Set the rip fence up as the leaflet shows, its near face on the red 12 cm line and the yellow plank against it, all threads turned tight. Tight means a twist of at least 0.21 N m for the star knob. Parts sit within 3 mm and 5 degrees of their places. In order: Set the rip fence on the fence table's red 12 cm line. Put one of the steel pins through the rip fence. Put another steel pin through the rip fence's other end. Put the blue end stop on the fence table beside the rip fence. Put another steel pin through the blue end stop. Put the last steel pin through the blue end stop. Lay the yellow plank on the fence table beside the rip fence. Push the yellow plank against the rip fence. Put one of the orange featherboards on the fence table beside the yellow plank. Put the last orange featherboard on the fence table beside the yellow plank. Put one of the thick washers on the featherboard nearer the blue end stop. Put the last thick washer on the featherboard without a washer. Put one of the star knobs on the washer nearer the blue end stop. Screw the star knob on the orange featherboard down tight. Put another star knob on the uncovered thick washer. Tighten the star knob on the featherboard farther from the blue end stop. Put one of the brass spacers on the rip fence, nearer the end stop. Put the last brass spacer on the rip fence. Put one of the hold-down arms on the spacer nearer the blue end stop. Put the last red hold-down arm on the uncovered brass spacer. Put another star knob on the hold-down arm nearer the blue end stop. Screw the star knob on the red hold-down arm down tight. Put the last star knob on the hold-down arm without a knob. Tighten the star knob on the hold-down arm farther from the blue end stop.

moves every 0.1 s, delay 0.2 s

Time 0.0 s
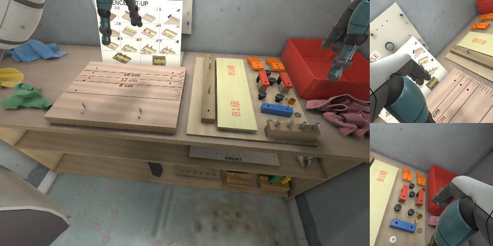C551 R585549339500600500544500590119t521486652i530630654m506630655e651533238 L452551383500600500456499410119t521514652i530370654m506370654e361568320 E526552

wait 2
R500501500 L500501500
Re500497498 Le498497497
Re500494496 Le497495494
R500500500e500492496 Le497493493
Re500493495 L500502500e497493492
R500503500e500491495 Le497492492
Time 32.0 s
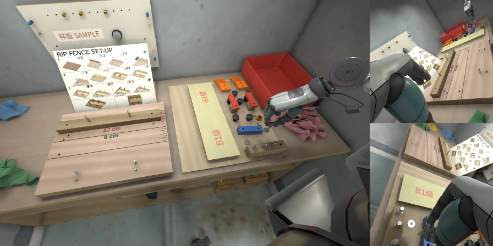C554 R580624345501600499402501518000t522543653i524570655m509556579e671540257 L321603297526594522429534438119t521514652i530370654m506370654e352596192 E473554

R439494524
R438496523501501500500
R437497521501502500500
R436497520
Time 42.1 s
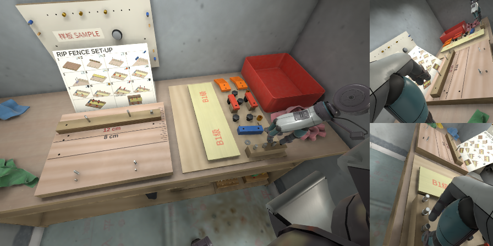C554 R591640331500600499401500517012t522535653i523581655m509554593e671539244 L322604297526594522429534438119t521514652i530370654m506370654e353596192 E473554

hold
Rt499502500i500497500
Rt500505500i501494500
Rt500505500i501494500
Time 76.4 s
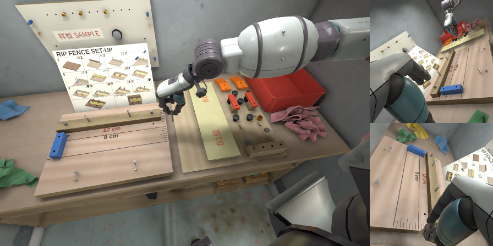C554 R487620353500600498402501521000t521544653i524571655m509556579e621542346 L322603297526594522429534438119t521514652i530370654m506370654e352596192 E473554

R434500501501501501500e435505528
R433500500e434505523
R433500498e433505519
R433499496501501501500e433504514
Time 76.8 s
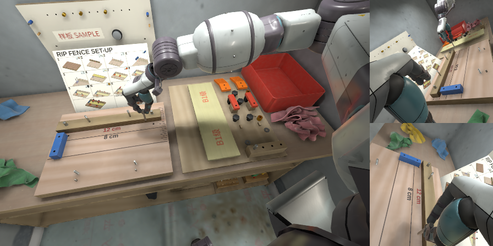C554 R454620355500600499402501522000t521544653i524571655m509556579e593544360 L322603297526594522429534438119t521514652i530370654m506370654e352596192 E473554

R434502495e433506510
R434501494501501500500e434505505
R434502492501501500500e434506501
R434501491501501501500e435506497
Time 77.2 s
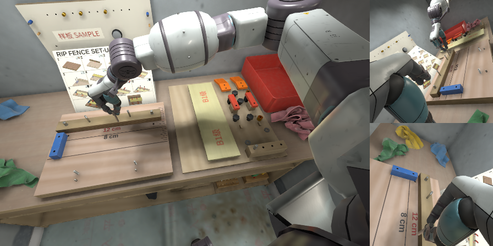C554 R426620353500600499403501523000t521544653i524571655m509556579e563545367 L322603297526594522429534438119t521514652i530370654m506370654e353596192 E473554

R435504489501501501500e436507494
R435505487e436507490
R437506486501501501500e437507486
R442506485e443507484
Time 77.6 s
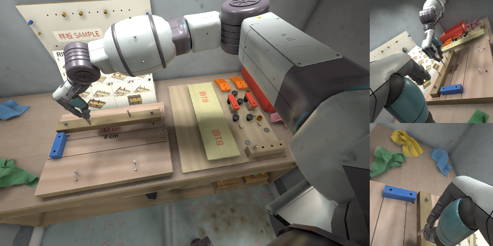C554 R401621350501600498403501524000t521544653i524571655m509556579e534548366 L322604297526594522429534438119t521514652i530370654m506370654e352596192 E473554

R450508485e451508483
R464510489
R478509494501501501500
R491509499
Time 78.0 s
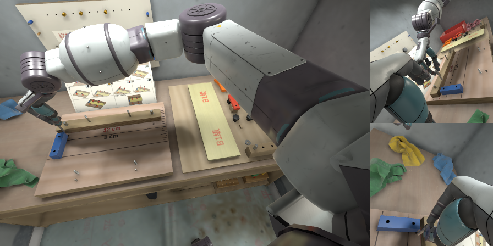C554 R373624342501600498403501525000t521544653i524571655m509556579e510551359 L322604297526594522429534438119t521514652i530370654m506370654e353596192 E473554

R498506500
R500503501
hold
hold
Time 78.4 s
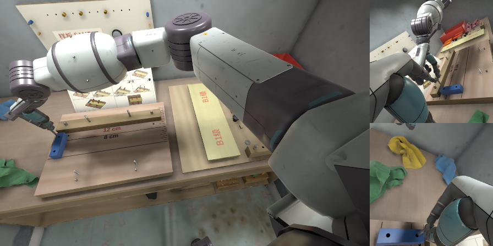C554 R366627340500600499403501526000t521544653i524571655m509556579e503553357 L322604297526594522429534438119t521514652i530370654m506370654e353596192 E473554

hold
hold
R501502501t502508498i501493498
R500504501
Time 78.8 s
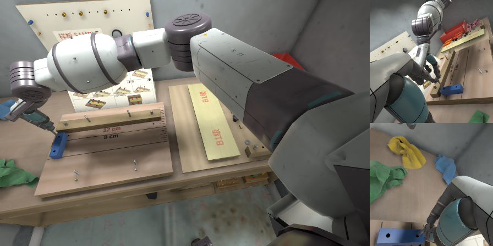C554 R366627340500600499403500526000t521544653i524571655m509556579e503554357 L322604297526594522429534438119t521514652i530370654m506370654e353596192 E473554

R500506501499499500500
R500505500
R500505500
R500505500
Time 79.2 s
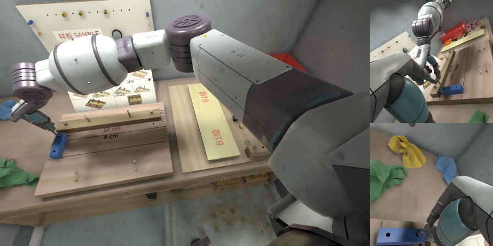C554 R366629340500600499403500526000t522544653i524571655m509556579e503555356 L322604297526594522429534438119t521514652i530370654m506370654e352596192 E473554

R500506500
R500506500
R500506500
R500506500
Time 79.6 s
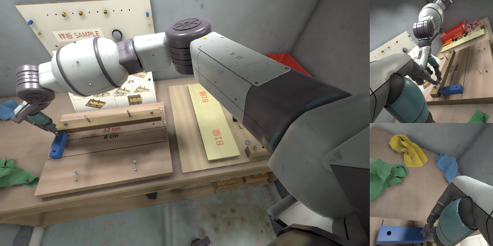C554 R366631340500600498403500525000t522544653i524571655m509556579e503556356 L322604297526594522429534438119t521514652i530370654m506370654e353596192 E473554

R500505500
R500505500e498499500
R500505500
R500505500
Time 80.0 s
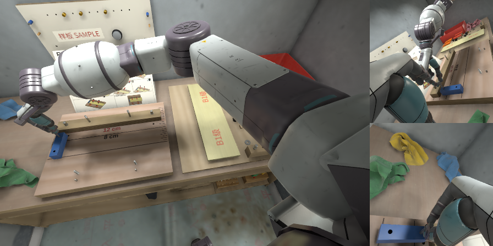C554 R366634340500600498403500525000t522544653i524571655m509556579e503558356 L322604297526594522429534438119t521514652i530370654m506370654e353596192 E473554

R500505500
R500505500
R500506500
R500506500
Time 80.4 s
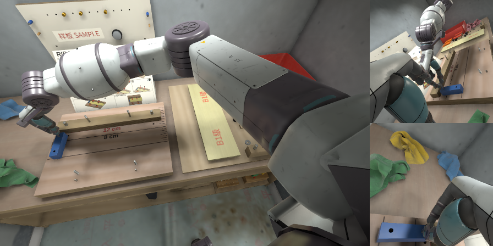C554 R366636340500600498403500525000t522544653i524571655m509556579e503558356 L322603297526594522429534438119t521514652i530370654m506370654e353596192 E473554

R500505499
R500505499
R500506500
R500506500
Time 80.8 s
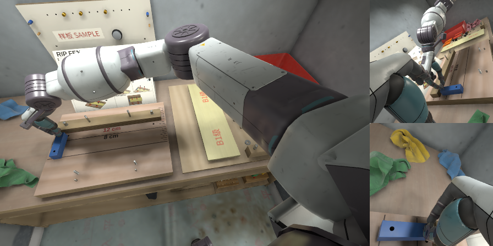C554 R366638340500600498403500525000t522544653i524571655m509556579e503560355 L322603297526594522429534438119t521514652i530370654m506370654e353596192 E473554

R500505500
R500505500
hold
hold
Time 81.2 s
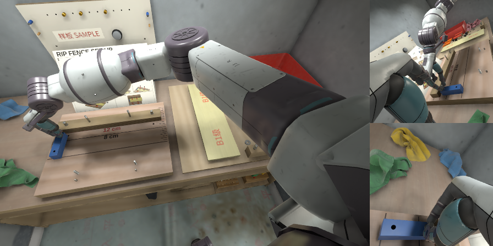C554 R366640340500600498403500525000t522544653i524571655m509556579e503561355 L322603297526594522429534438119t521514652i530370654m506370654e353596192 E473554

hold
Rt501504499i501496499
Rt499500500i500499500
Rt500499500i500501500
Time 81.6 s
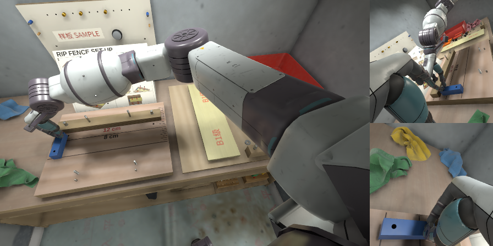C554 R366641340500600498403500525000t522544653i524571655m509556579e503562355 L322603297526594522429534438119t521514652i530370654m506370654e353596192 E473554

Rt500499500
Ri500501500
Rt501499500i500501500
Rt500495500i499505500m500500501
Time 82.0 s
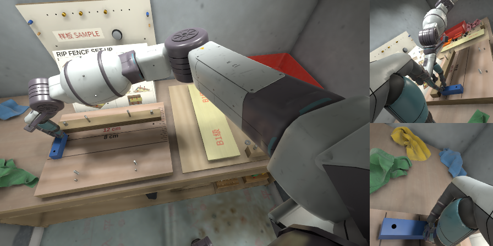C554 R366641340500600498403500525002t521542653i524573655m509556579e503562355 L322603297526594522429534438119t521514652i530370654m506370654e353596192 E473554

Rt500493500i499507500m500501504
Rm500500506
Rm500496507
Rm500499508
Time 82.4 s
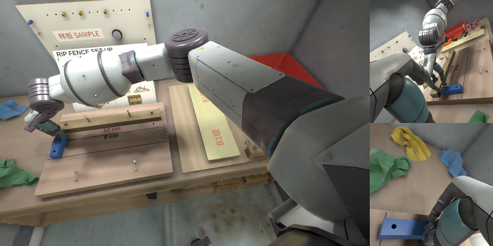C554 R366641340500600498403500525010t522537653i523579655m509556582e503562355 L322603297526594522429534438119t521514652i530370654m506370654e353596192 E473554

Rm500500506
R500494500m500502504
R500484500m500500503
R505478502e506484505
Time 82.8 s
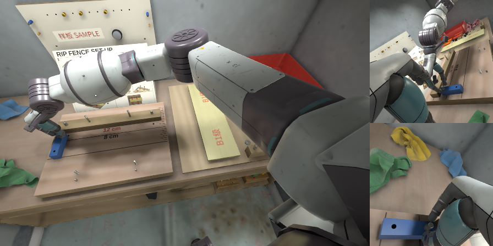C554 R366641340500600498403500525012t522535653i523580655m509554591e503562355 L322603297526594522429534438119t521514652i530370654m506370654e353596192 E473554

R515480504
R531484509
R549488512e547490519
R561489514500499499500e558489520
